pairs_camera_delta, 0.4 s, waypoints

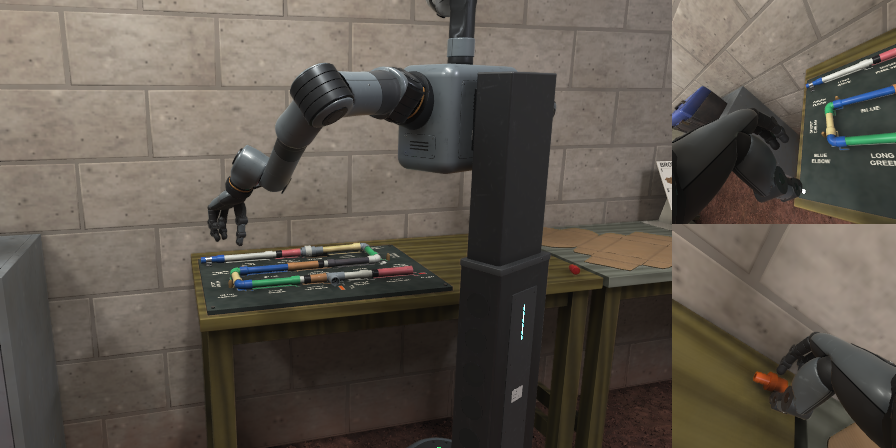R 615 24 2194, -11 89 44, -20 -45 87, 14, tips 17 25 123, 25 68 124, 6 44 75, -13 40 66. L -266 33 1427, -1 98 22, 75 15 -64, 56, tips 16 -11 123, 27 -83 124, 6 -83 124, -13 -40 67. Base. Camera 543, 0 -97 -23

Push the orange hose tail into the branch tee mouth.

R: position x=+0 y=+5 z=+1 rotation rx=+0.0 ry=+0.0 rz=-0.1 grip=+3 thumb thumb_x=-1 thumb_y=-2 thumb_z=+1 index index_x=+0 index_y=+2 index_z=+1 middle middle_x=+0 middle_y=+0 middle_z=+0 ring ring_x=+0 ring_y=+0 ring_z=+0 | L: position x=+0 y=+0 z=+0 grip=+1 thumb thumb_x=+0 thumb_y=+0 thumb_z=+0 index index_x=+0 index_y=+0 index_z=+0 middle middle_x=+0 middle_y=+0 middle_z=+0 ring ring_x=+0 ring_y=+0 ring_z=+0 | base forward=+0 left=+0 turn_left=+0.0
